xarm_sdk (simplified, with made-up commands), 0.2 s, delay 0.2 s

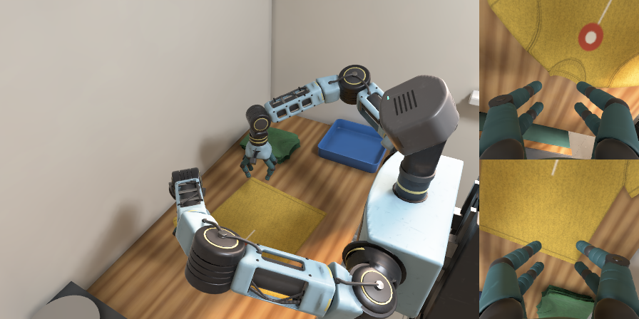R 522 -203 139, 0 0 -100, 96 28 0, 49, tips 19 -33 131, 19 32 131, -19 32 131, -19 -32 131. L 534 143 147, -1 0 -100, -96 -28 1, 50, tips 19 33 131, 19 -33 131, -19 -33 131, -19 33 131. Base. Camera 57 647 987, 42 -65 -63, -86 -51 -4
right.set_servo_cartesian([521.6, -202.5, 138.6, -179.8, 0.1, 106.2])
right.set_gripper_position(375)
right.move_thumb(18.6, -33.0, 130.7)
right.move_index(18.6, 32.4, 130.9)
right.move_middle(-18.6, 32.4, 130.9)
right.move_ring(-18.6, -32.4, 130.9)
left.set_servo_cartesian([534.2, 143.1, 147.0, 179.6, 0.1, -73.8])
left.set_gripper_position(377)
left.move_thumb(18.6, 32.9, 130.6)
left.move_index(18.6, -32.8, 131.2)
left.move_middle(-18.6, -32.9, 131.2)
left.move_ring(-18.6, 32.6, 130.7)
base.move(0.0, 0.0, 0.0)

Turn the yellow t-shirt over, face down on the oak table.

right.set_servo_cartesian([529.7, -233.6, 89.3, -179.9, 0.4, 93.8])
right.move_thumb(18.6, -33.3, 130.7)
right.move_index(18.6, 32.8, 131.0)
right.move_middle(-18.6, 32.8, 131.0)
right.move_ring(-18.6, -32.8, 131.0)
left.set_servo_cartesian([560.3, 113.6, 92.8, 180.0, -0.3, -86.5])
left.set_gripper_position(378)
left.move_thumb(18.6, 33.1, 130.6)
left.move_index(18.6, -32.9, 130.8)
left.move_middle(-18.6, -32.9, 130.8)
left.move_ring(-18.6, 32.9, 130.8)
base.move(-0.2, 0.0, 0.0)
